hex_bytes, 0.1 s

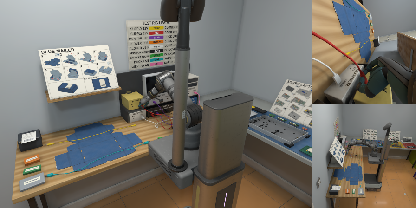R -108 634 1396, -26 86 44, -86 0 -51, 2, tips 15 29 90, 16 47 91, 5 38 51. Base. Camera 753, 0 40 92, 100 1 0

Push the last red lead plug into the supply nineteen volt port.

7E77FF80380880080CFF5800800800800800800800800800800800800
